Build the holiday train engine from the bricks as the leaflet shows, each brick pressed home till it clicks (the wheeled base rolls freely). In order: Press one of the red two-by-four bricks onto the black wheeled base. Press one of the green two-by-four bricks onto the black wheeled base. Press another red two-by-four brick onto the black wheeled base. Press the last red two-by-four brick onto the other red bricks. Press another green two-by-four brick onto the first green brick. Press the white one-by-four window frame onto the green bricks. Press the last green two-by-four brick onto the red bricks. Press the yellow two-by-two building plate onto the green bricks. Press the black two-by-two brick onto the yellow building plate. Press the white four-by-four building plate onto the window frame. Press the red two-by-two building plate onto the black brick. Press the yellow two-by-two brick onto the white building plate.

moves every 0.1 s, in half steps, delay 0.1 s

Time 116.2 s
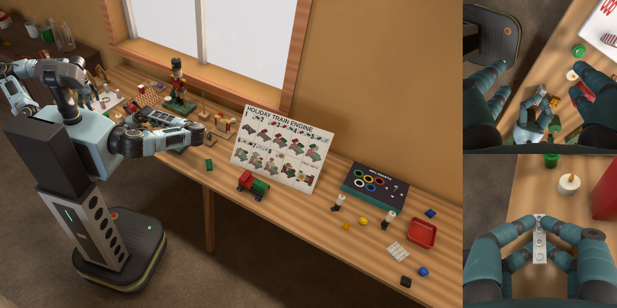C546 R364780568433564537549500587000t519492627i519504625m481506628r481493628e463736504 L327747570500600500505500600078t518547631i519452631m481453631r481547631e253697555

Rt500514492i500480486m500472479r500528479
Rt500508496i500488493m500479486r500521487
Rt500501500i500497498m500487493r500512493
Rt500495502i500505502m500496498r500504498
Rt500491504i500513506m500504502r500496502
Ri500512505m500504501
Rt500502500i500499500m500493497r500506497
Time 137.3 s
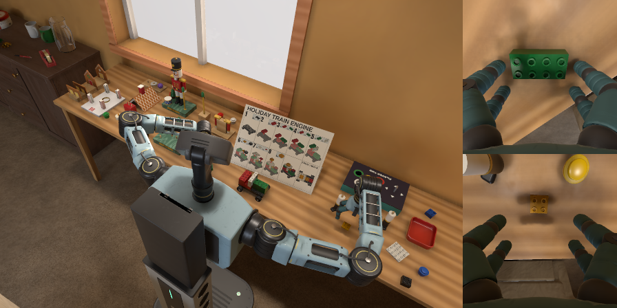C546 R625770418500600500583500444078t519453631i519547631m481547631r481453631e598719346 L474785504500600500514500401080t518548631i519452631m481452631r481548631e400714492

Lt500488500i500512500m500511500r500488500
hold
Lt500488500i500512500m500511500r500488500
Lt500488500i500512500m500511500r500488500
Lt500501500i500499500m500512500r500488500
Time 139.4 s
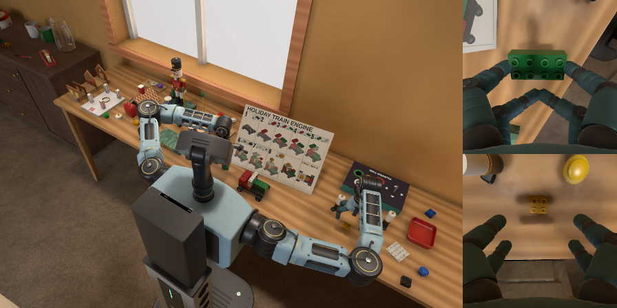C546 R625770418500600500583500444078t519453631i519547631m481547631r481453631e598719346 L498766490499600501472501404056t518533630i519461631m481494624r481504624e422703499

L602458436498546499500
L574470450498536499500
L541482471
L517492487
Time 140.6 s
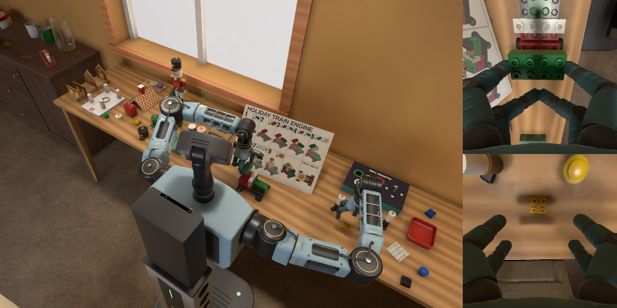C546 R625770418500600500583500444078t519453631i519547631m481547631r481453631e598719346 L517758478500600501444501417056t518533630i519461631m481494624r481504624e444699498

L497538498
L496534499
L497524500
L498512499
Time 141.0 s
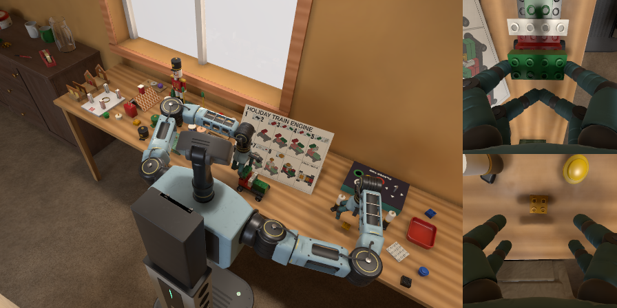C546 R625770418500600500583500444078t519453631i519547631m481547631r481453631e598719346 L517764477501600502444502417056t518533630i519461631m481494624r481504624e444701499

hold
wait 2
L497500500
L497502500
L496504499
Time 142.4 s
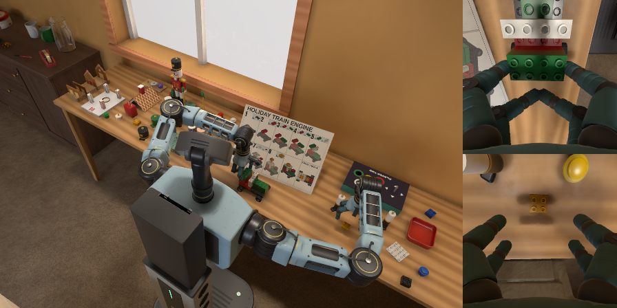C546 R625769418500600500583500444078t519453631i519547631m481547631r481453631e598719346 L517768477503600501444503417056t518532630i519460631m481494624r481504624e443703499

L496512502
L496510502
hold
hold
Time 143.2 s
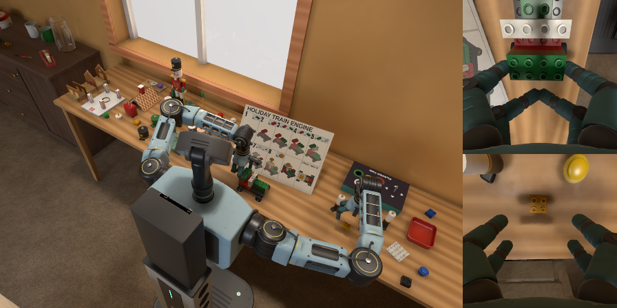C546 R625770418500600500583500444068t519458631i519543631m481542631r481458631e598719346 L517768477502600501444502417057t518533630i519459631m481494624r481505624e443702499

Rt500507500i500493500 Lt500504500i500496500m500496500r500504500
Rt500509499i500486498m500486498r500514498 Lt500509500i500490500m500483503r500518503
Rt500504500i500496500m500496500r500504500 Lt500518500i500483500m500468506r500534506
Rt500504499i500494499m500494499r500506499 Lt500515501i500490500m500468506r500534506
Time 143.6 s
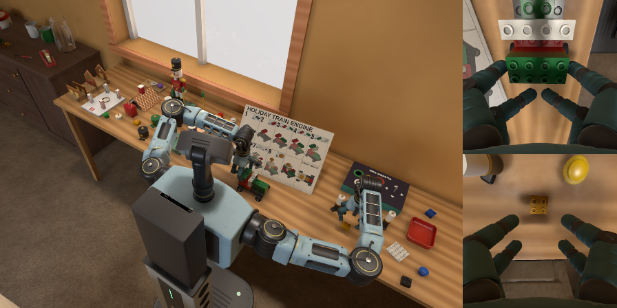C546 R625770418500600500583500444044t519470631i519530631m481530631r481470631e598719346 L517769477501600501444502417070t518540630i519453631m481485626r481514626e444703499

Rt500515496i500479494m500479494r500521494 Lt500505501i500498500m500475504r500526504
Rt500500501i500500501m500501500r500499500 Lt500497501i500506500m500486501r500515501
Rt500497501i500504501m500504501r500496501 Li500507500
R497514500500502500500 L498496499m500496500
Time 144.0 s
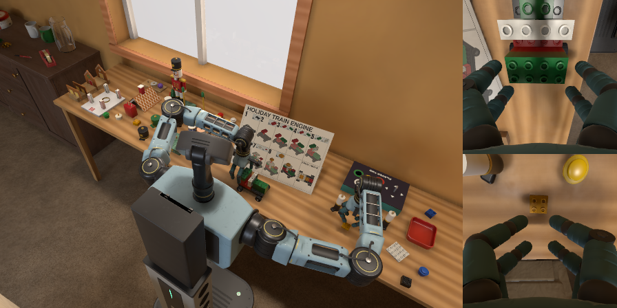C546 R625770418500600500583500444028t519477630i519520629m481520629r481480629e598719346 L517769477501600502444502417084t518548631i519449631m481456631r481544631e444703499

R494540501500506500500 L498490499r500502500
R493562500500508500500 L497486500i500502500
R493570500500508500500 L497486500
R494562498500506500500 L497482500
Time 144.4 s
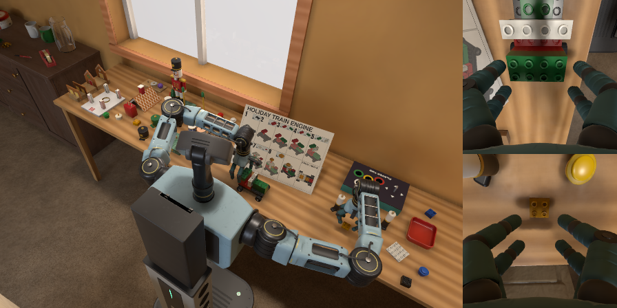C546 R625776418500600500581500442042t519471631i519529631m481528631r481472631e598720346 L517768477501600502444502417079t518547631i519452631m481453631r481546631e444702499

R496548499 L498470499
R497532498 L490454507
R498518499 L474440518
L449444539
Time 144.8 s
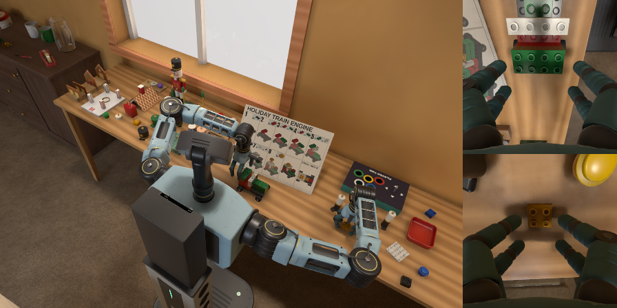C546 R624784418500600500580500440042t519471631i519529631m481529631r481472631e598722346 L517763478501600502444502417078t518547631i519453631m481453631r481546631e443701499

L424462563499500502500
L405486579
L393506588e389520495
L398514584499500502500e396522490
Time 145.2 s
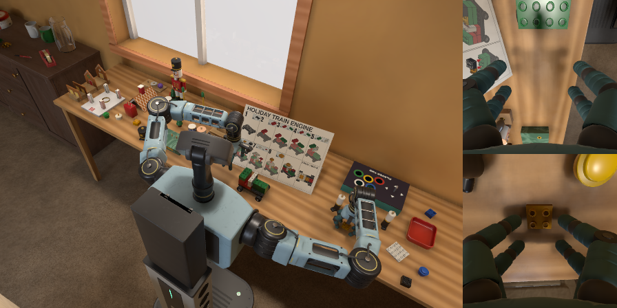C546 R624785418500600500580500440042t519471631i519529631m481529631r481472631e598722346 L505757488501600501444501417078t518547631i519453631m481453631r481546631e431700499

L409516572e411518486
L433512555e441518489
L459508532e466508492
L479504515500498503500e490504497
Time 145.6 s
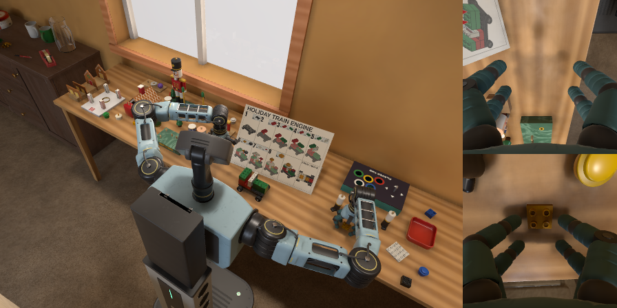C546 R624784418500600500580500440042t519471631i519529631m481529631r481472631e598722346 L492759499501600500444501417078t518547631i519453631m481453631r481546631e416703497

hold
hold
L498500499500500500500
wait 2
R496498499
R494498501
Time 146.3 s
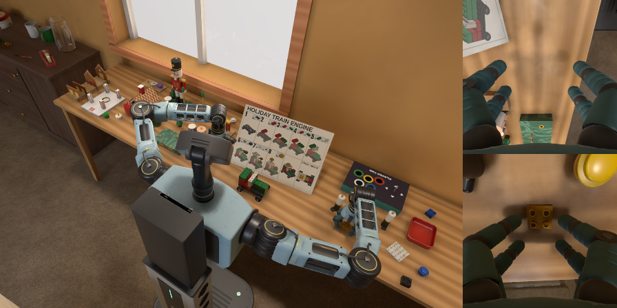C546 R624785418500600500580500440042t519471631i519529631m481529631r481472631e598722346 L490760500500600500444500417078t518547631i519453631m481453631r481546631e414704497

hold
hold
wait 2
Rt500505500i500496500m500495500r500504500
hold
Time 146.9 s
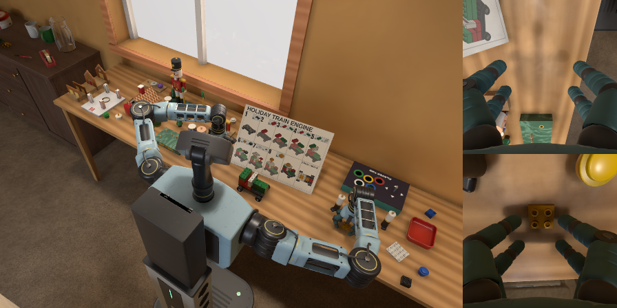C546 R624785418500600500580500440042t519471631i519529631m481529631r481472631e598722347 L490760500500600500444500417078t518547631i519453631m481453631r481546631e414704497

Ri500496500r500505500
Rt500505500i500496500m500495500r500504500
Ri500496500m500496500r500504500
Rt500505500i500496500m500496500r500504500
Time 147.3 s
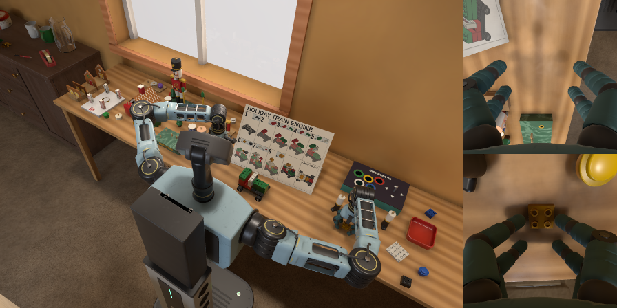C546 R624785418500600500580500440033t519476631i519525631m481524631r481475631e598722347 L490760500500600500444500417078t518547631i519453631m481453631r481546631e414704497

Rt500505500i500496500m500496500r500504500
Ri500496500m500496500r500504500
Rt500504500i500496500m500496500r500504500
Rt500504500i500496500m500496500r500501500
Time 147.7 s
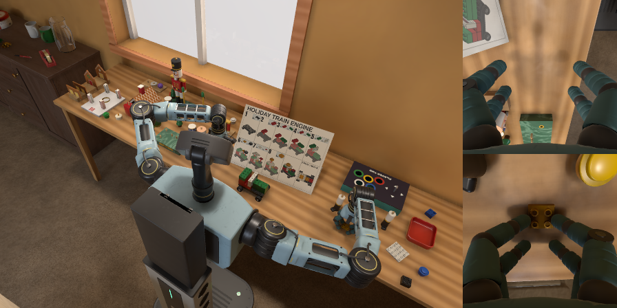C546 R624785418500600500580500440022t519482631i519520631m481519631r481480631e598722347 L490760500500600500444500417078t518547631i519453631m481453631r481546631e414704497

Rt500504500i500496500m500496500r500498500
Rt500504500i500496500m500496500
Rt500504500i500501500m500496500
Rt500504500m500496500
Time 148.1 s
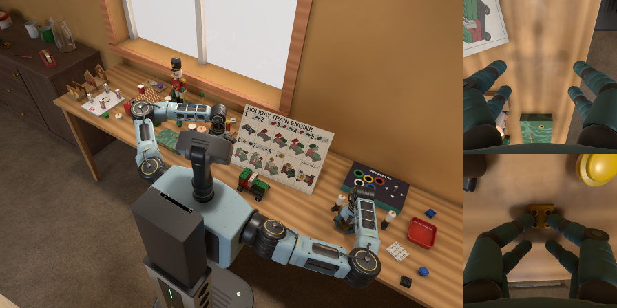C546 R624785418500600500580500440013t519487631i519516631m481515631r481481631e598722347 L490760500500600500444500417078t518547631i519453631m481453631r481546631e414704497

Rt500505500m500496500
Rt500505500m500501500
Rt500505500
Rt500505498i500492498m500492497r500508498
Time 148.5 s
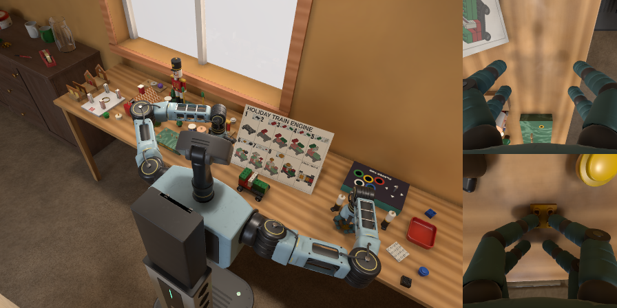C546 R624784418500600500580500440010t519492631i519518631m481511631r481480631e598722347 L490760500500600500444500417078t518547631i519453631m481453631r481546631e414704497

Rt500516490i500473487m500473485r500527488
Rt500525482i500459473m500460471r500541474
R498496499t500528480i500456468m500464470r500538473
R498488499m500469473r500534475
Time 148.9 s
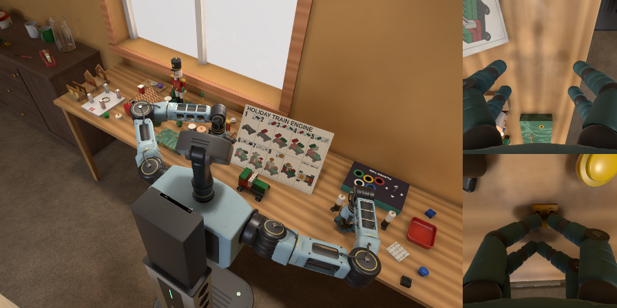C546 R624784418500600500580500440005t519495630i519516630m481500626r481490627e598722347 L490760500500600500444500417078t518547631i519453631m481453631r481546631e414704497

R498474499
R498458499
R498456499
R498468499
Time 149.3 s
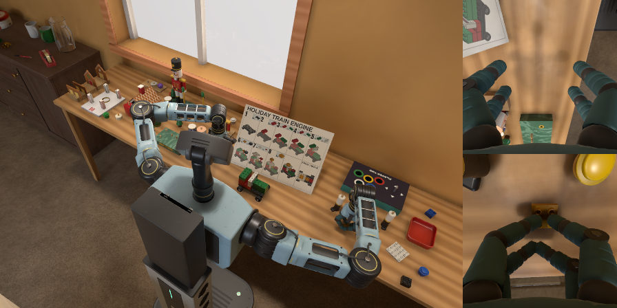C546 R624781418500600500580500440005t519495630i519516631m481500626r481490628e598721346 L491760500500600500444500417078t518547631i519453631m481453631r481546631e414704497

hold
hold
hold
hold
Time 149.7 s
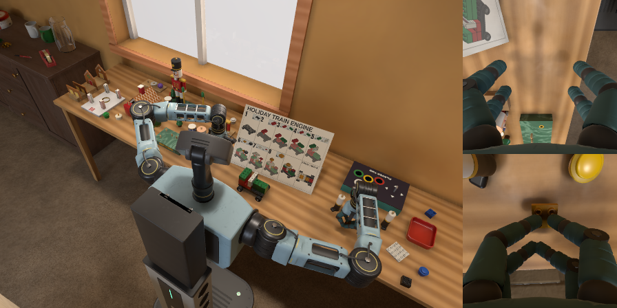C546 R624778418500600500580500440005t519495630i519516631m481500626r481490628e598721346 L490760500500600500444500417078t518547631i519453631m481453631r481546631e414704497

R463490517500482500500
R427482535500462500500e507496520
R390474555498442499500e509498532
R370470566498432499500e513498547
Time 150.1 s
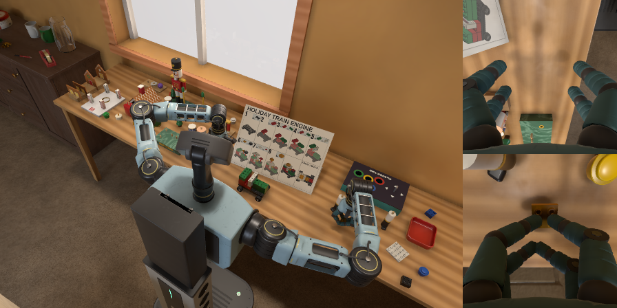C546 R620777420500600500585500447005t519495630i519516631m481500626r481490628e598721347 L491760500500600500444500417078t518547631i519453631m481453631r481546631e414704497

R356468571498426499500
R352466573500422500500
R349466573500420500500
R352464573500420500500
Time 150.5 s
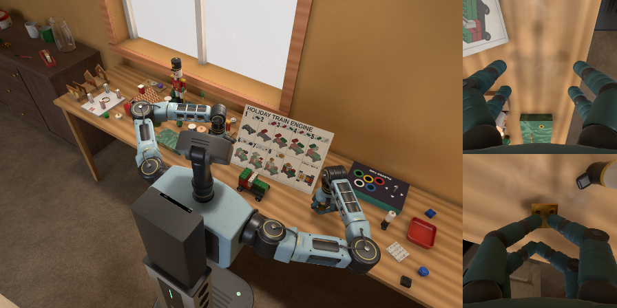C546 R596771433501600499599498488005t519495630i519516631m481500626r481490628e600721355 L490760500500600500444500417078t518547631i519453631m481453631r481546631e414704497

R351466571500420500500
R349466573500422500500e494496622
R349466573500422500500e483490634
R351466571500422500500
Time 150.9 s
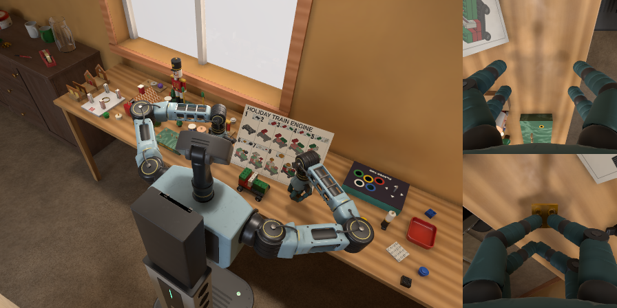C546 R572766445503600500595498532005t519495630i519516631m481500626r481490628e601721373 L490760500500600500444500417078t518547631i519453631m481453631r481546631e414704497

R352466573500422500500
R355466569502422501500
R369470563503430500500
R389474553503442500500
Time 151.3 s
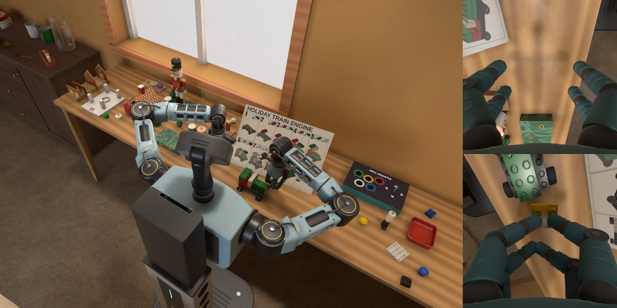C546 R549761457503600500573497569005t519495630i519516631m481500626r481490628e595719395 L490760500500600500444500417078t518547631i519453631m481453631r481546631e414705497

R425482534502462501500
hold
hold
R496498499502496501500
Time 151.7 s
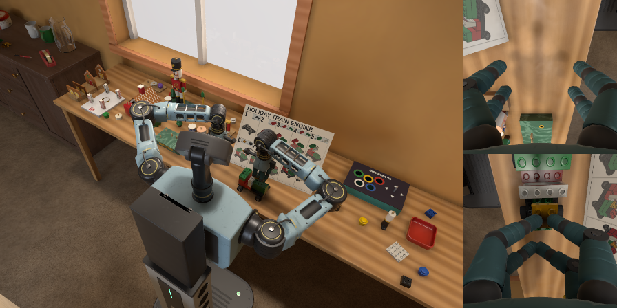C546 R537758462503600501557497582005t519495630i519516631m481500626r481490628e588717407 L490760500500600500444500417078t518547631i519453631m481453631r481546631e414705497

hold
hold
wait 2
R502500497
hold
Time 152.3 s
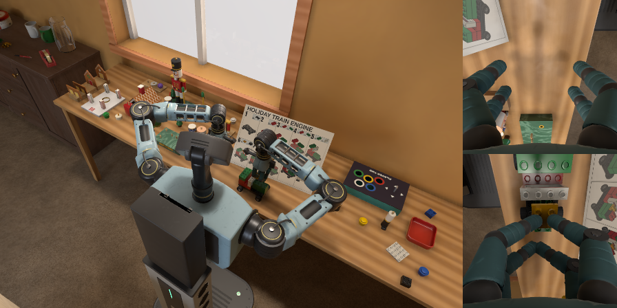C546 R537758463503600502556497583005t519495630i519516631m481500626r481490628e588717408 L490760500500600500444500417078t518547631i519453631m481453631r481546631e414705497

R502500497
hold
hold
R502512497
R502526497
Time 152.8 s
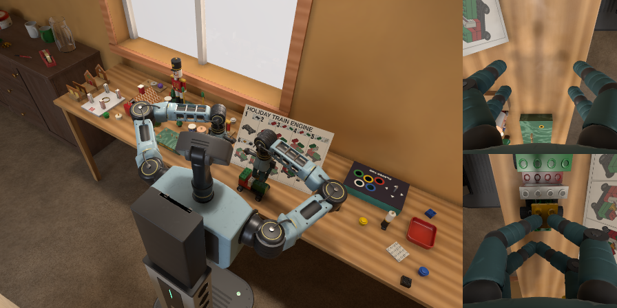C546 R537758462503600502556497583005t519495630i519516631m481500626r481490628e588717407 L490760500500600500444500417078t518547631i519453631m481453631r481546631e414705497

R502532497
R502530497
R500526497
R498524499
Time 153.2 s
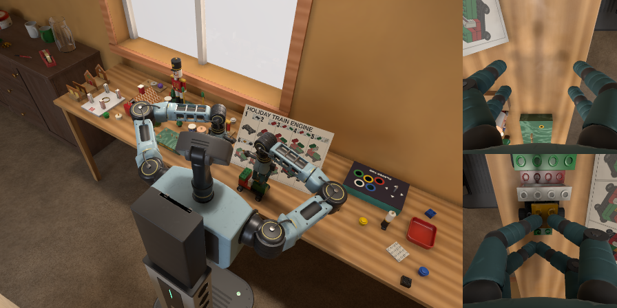C546 R538762462503600502556497583005t519495630i519516631m481500626r481490628e589719407 L490760500500600500444500417078t518547631i519453631m481453631r481546631e414705497

hold
hold
hold
hold
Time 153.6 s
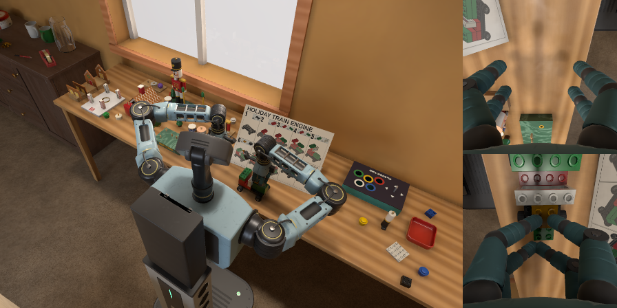C546 R538765463503600502556497583005t519495630i519516631m481500626r481490628e589721407 L490760500500600500444500417078t518547631i519453631m481453631r481546631e414705497

R500500497
R498502499
R498504499
R498506499
R498512499
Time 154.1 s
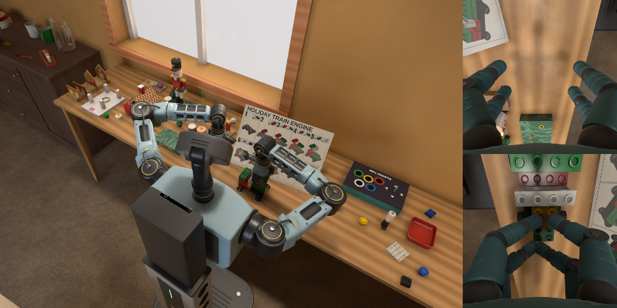C546 R537766463503600502556497583005t519495630i519516631m481500626r481490628e589721407 L490760500500600500444500417078t518547631i519453631m481453631r481546631e414705497

R500520497
R500528497500500500500
R501532498
R502530497
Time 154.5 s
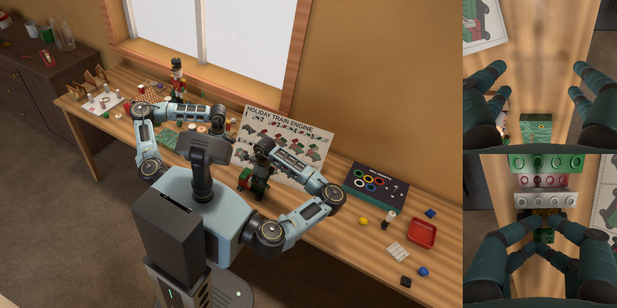C546 R537767463503600503556496583005t519495630i519516631m481500626r481490628e589721407 L490760500500600500444500417078t518547631i519453631m481453631r481546631e414705497

R502528497
R504516498
R504504498
R504502498
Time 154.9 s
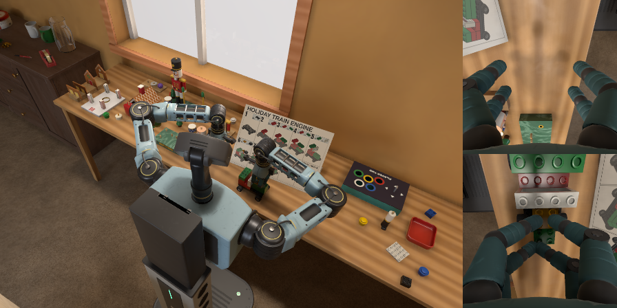C546 R537767463502600504556495583005t519496629i519517631m481500626r481490628e589722406 L490760500500600500444500417078t518547631i519453631m481453631r481546631e414705497

hold
R501502498
hold
hold
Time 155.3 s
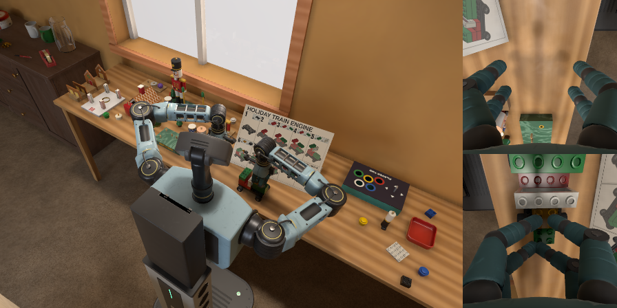C546 R537767463502600503556496583005t519496629i519517631m481500626r481490628e589722406 L490760500500600500444500417078t518547631i519453631m481453631r481546631e414705497

hold
R501500498t500526481i500456468m500470474r500533475
Rt500515489i500466480m500481486r500523486
R501498498t500492499i500492495m500508501r500499499
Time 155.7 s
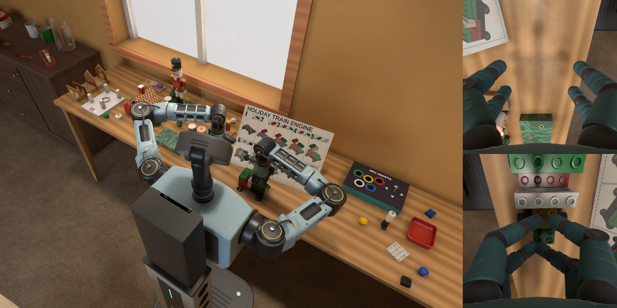C546 R537767463502600503556496583005t519495629i519517631m481500626r481490628e589721407 L490760500500600500444500417078t518547631i519453631m481453631r481546631e414705497

R501492498t500475502i500512500m500529505r500481503
R500476497t500473502i500518501m500530505r500478504 L500498497
R504458495500502500500t500478502i500523503m500525504
R528440489500510500500t500492500i500512501
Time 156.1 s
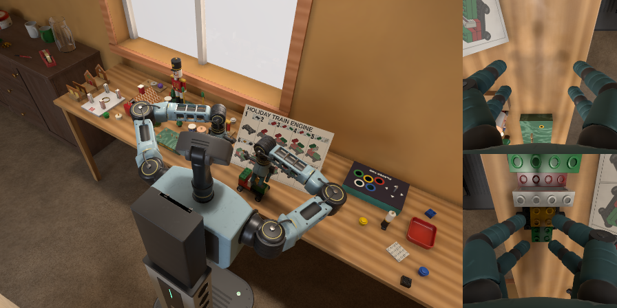C546 R537765463503600502556497583037t519472631i519525631m481523631r481475631e589721407 L490760500500600500444500417078t518547631i519453631m481453631r481546631e414705497

R561432481500520500500i500503500r500496500e524456461
R601446467500530500500t500501500e542460426
R628468458500536500500e548472404
R645490448499538502500
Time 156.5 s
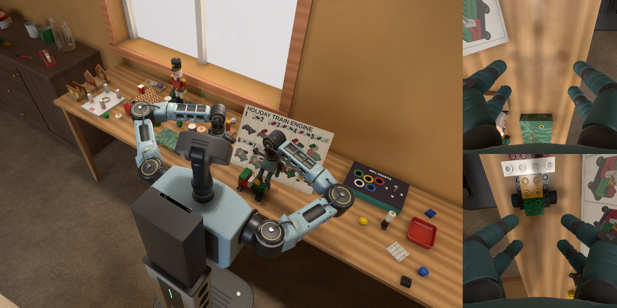C546 R548756460503600502565496576048t519468631i519532631m481531631r481469631e592715401 L490760500500600500444500417078t518547631i519453631m481453631r481546631e414705497

R650500444499538502500
R654504439500538500500
R652506435498540499500
R649506429498540499500
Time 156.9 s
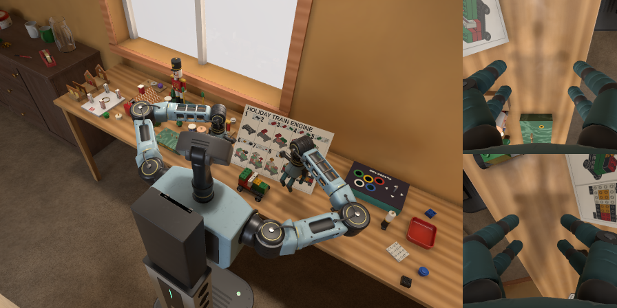C546 R572755451502600502579498561048t519468631i519532631m481531631r481469631e599715383 L490760500500600500444500417078t518547631i519453631m481453631r481546631e414705497

R646506423498540499500
R642506418498538499500
R641506413498538499500
R638506408498538499500
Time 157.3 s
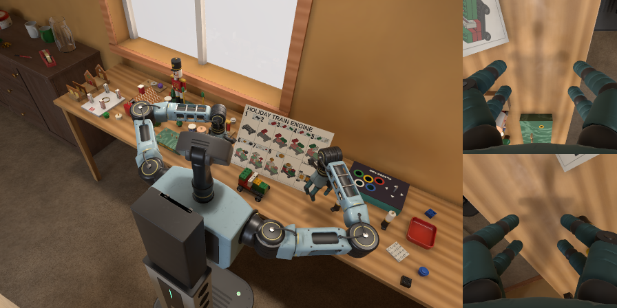C546 R595756439501600501591498542048t519468631i519532631m481531631r481469631e601717366 L490760500500600500444500417078t518547631i519453631m481453631r481546631e414705497

R636506404498540499500
R631506400498540499500
R627506395498540499500
R622506388498540499500
